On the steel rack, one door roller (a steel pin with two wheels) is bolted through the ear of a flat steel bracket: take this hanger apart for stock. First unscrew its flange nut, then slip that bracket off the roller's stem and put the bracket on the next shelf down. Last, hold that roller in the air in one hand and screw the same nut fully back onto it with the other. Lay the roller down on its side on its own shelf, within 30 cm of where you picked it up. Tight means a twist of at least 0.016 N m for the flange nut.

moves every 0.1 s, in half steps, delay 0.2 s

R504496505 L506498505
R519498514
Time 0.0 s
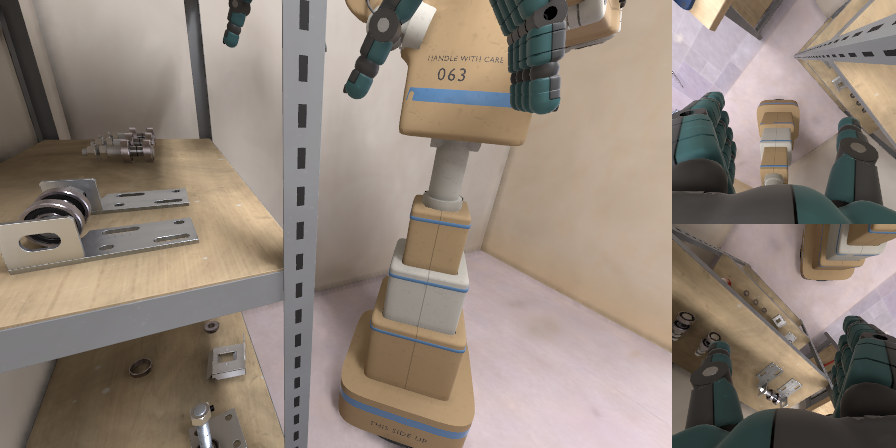C523 R461475436499600501596501472156t500404681i543593684m514593684r486593684l457593684e470390517 L528495349500600501404500527156t500597680i543407683m514407683r486407683l457407683e586458402

R544500528
R566500539
R580500547
R583506550500500500500
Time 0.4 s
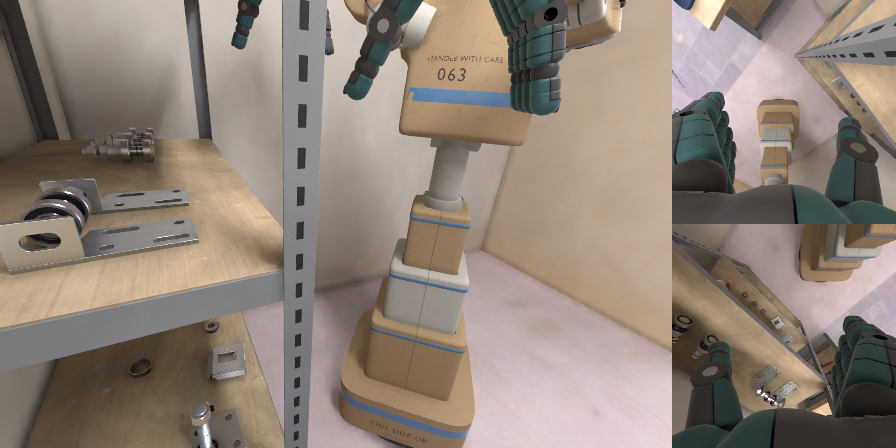C523 R467475439499600501596501472156t500404681i543593684m514593684r486593684l457593684e469392520 L528495349500600501404500527156t500597680i543407683m514407683r486407683l457407683e586457402

R581514548
R572522541
R558528533
R536522522
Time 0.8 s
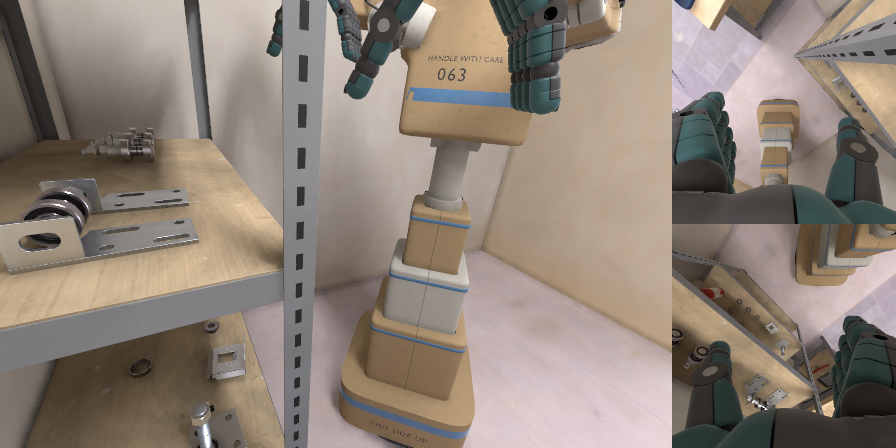C523 R484478448498600500596502472156t500404681i543593684m514593684r486593684l457593684e464399527 L528495350500600501404500527156t500597680i543407683m514407683r486407683l457407683e586457402

R516508512
hold
hold
hold
